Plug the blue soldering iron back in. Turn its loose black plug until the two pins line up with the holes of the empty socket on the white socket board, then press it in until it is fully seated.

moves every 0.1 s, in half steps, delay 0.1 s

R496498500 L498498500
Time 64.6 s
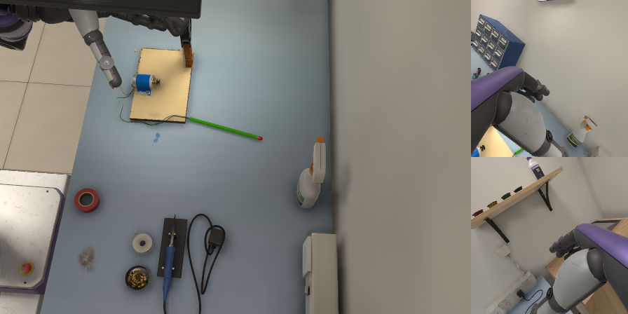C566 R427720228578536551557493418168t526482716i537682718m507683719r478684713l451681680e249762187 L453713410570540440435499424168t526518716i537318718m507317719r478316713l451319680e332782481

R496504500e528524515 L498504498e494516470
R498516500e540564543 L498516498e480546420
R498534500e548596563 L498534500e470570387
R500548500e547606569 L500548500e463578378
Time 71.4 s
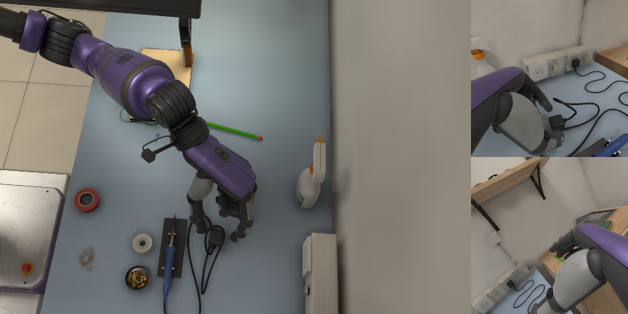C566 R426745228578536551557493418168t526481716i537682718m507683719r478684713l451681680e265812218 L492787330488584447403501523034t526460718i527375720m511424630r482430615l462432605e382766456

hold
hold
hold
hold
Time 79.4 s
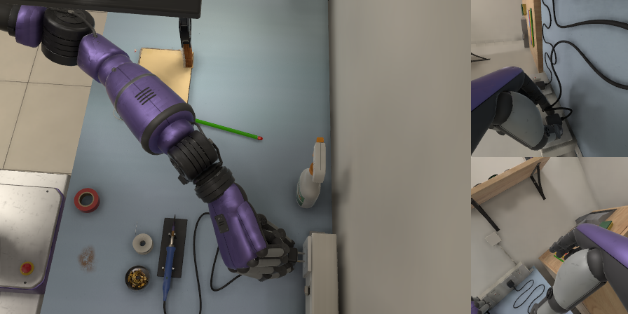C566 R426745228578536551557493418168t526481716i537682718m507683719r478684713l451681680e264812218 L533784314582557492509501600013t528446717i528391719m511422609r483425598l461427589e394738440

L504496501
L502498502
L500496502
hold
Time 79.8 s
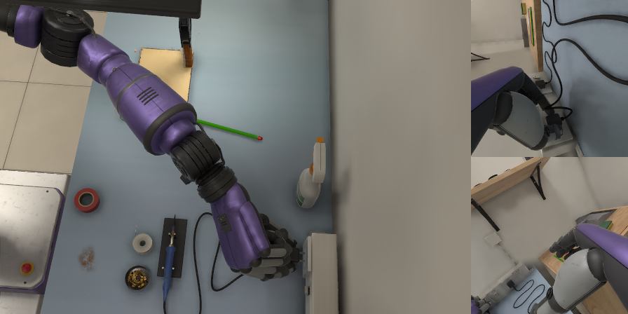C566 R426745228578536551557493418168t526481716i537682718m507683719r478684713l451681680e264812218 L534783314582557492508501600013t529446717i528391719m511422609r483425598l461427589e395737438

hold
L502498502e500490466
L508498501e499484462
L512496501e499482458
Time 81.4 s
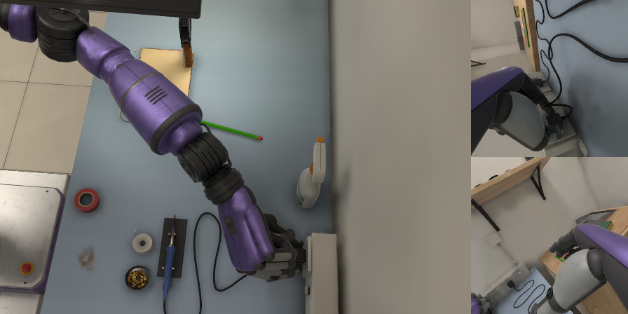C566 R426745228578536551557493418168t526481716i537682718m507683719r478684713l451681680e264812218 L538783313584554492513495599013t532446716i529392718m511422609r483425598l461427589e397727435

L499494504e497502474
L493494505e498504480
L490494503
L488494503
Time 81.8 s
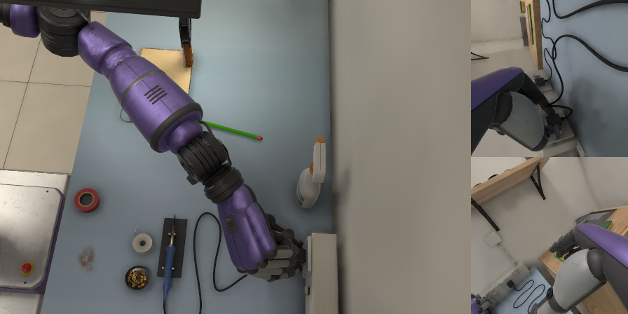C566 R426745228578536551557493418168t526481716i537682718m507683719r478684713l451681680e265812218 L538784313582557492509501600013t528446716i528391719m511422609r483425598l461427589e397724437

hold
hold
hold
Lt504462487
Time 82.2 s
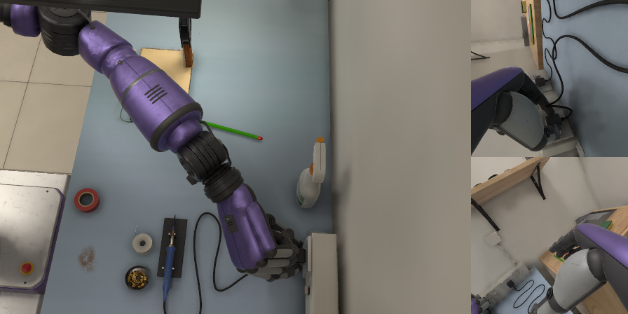C566 R426745228578536551557493418168t526481716i537682718m507683719r478684713l451681680e264812218 L538784313582557492509502600013t528446716i528391719m511422609r483425598l461427589e397725438

hold
L486494502
hold
L486494502
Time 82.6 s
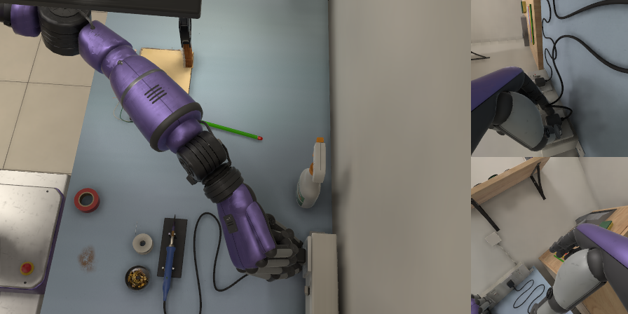C566 R426745228578536551557493418168t526481716i537682718m507683719r478684713l451681680e264812218 L537784314582557492509502600013t528446716i528391719m511422609r483425598l461427589e397725438

hold
hold
Lt502480495i503520494
Lt500501500i500501500l500500501
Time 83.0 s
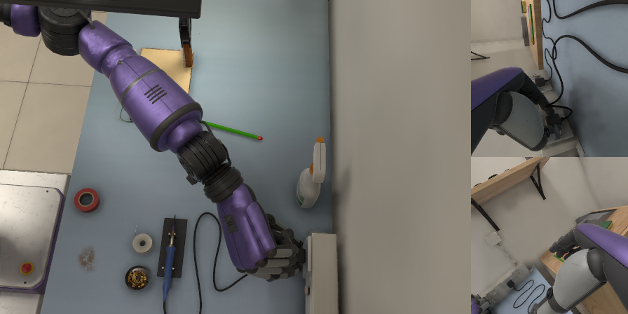C566 R426745228578536551557493418168t526481716i537682718m507683719r478684713l451681680e264812218 L537784314582557492509502600013t528446716i528391719m511422609r483425598l461427589e397725438

Lt500501500i500499500l500500501
Lt500502500i500498500l501500500
Lt500502500i500497500l501500500
Lt500507500i500492500m500501503r500501503l501501503
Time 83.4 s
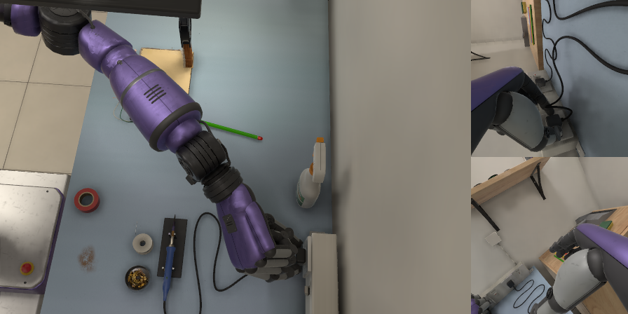C566 R426745228578536551557493418168t526481716i537682718m507683719r478684713l451681680e264812218 L537784313582557491509502600018t527449717i528388719m511422609r482425598l461427589e398725438

Lt499514500i499488500m500505507r501506506l501503508
Lt499511501i499490500m499502515r500503510l501502505
Lt499505501m499500515r500501506l502504506
L490494503r500501504l502503505
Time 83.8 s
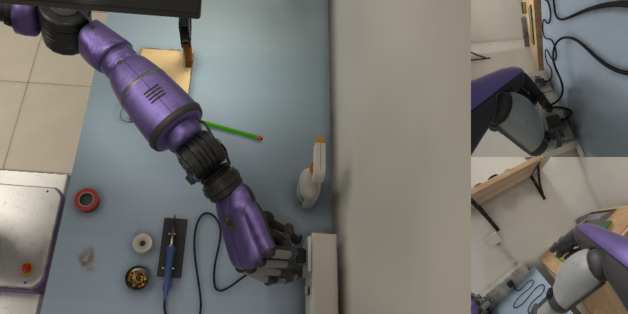C566 R426745228578536551557493418168t526481716i537682718m507683719r478684713l451681680e264812218 L537784313582557491509502600035t526462717i527376720m511425621r483429606l462430596e398725439

L482492502m500500504r500500504l501502505
L466486504m500500503r500500504
L446476505r500500504l500500503
L432462506m500499502r500500504l501500503
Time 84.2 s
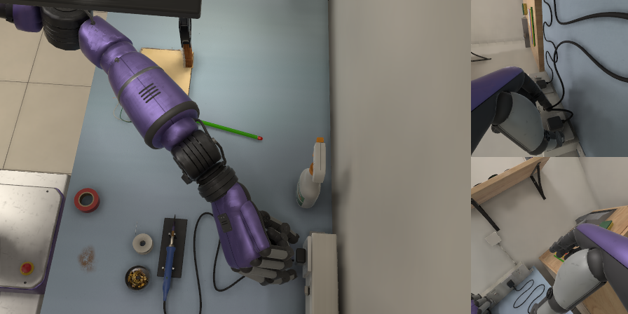C566 R426745228578536551557493418168t526481716i537682718m507683719r478684713l451681680e264812218 L533782314582556491509502600035t526461718i527375720m511425629r483429611l463432601e398724442

L426452505r499500504l501499502e505486538
L426444503l500499501
L432442502502500504500
L438446502
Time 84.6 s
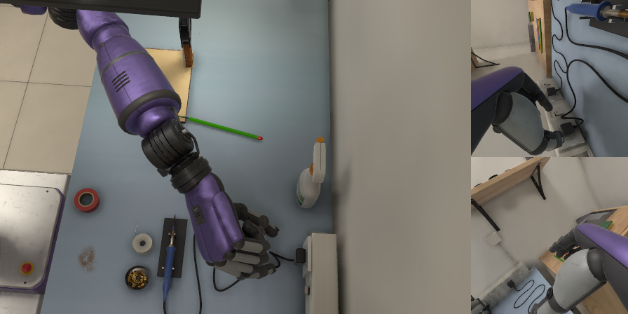C566 R426745228578536551557493418168t526481716i537682718m507683719r478684713l451681680e264812218 L519771315583555491509503600035t526461718i527375720m511424630r482429615l463432604e399722456

L450452502
L462460501l501500500
L476474499
L488490499
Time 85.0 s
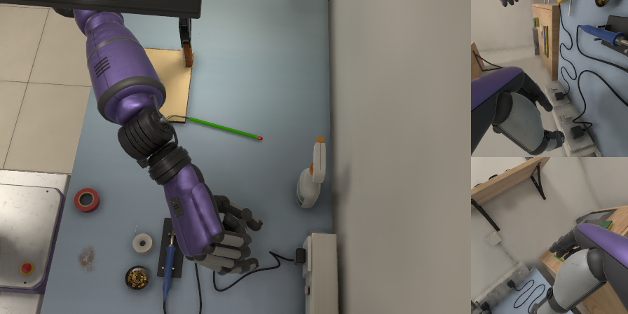C566 R426745228578536551557493418168t526481716i537682718m507683719r478684713l451681680e264812218 L510761315583556492509502600035t526461718i527375720m511424630r482429616l463432604e399718462

L494498501
hold
hold
hold
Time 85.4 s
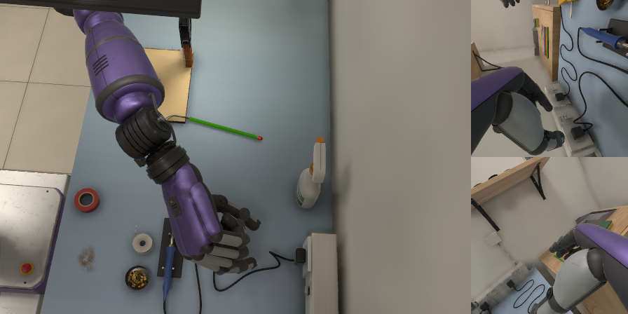C566 R426745228578536551557493418168t526481716i537682718m507683719r478684713l451681680e264812218 L510761315582556492509501600035t526461718i527375720m511424630r482429616l463432604e399718462

hold
hold
hold
hold
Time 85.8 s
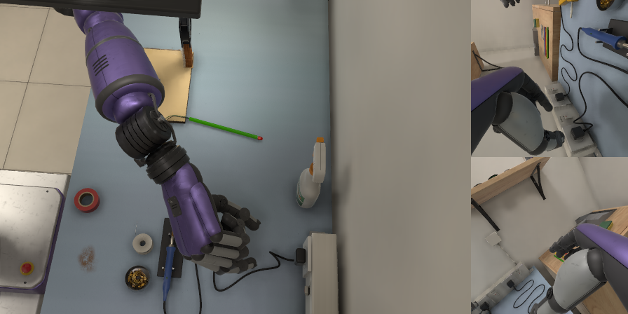C566 R426745228578536551557493418168t526481716i537682718m507683719r478684713l451681680e264812218 L510761315582557492509501600035t526461718i527375720m511424630r482429616l463432604e399718462

hold
hold
hold
hold
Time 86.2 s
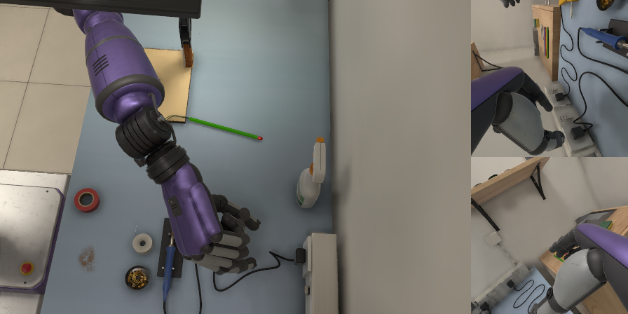C566 R426745228578536551557493418168t526481716i537682718m507683719r478684713l451681680e264812218 L510761315582557492509501600035t526461718i527375720m511424630r482429616l463432604e399718462

done
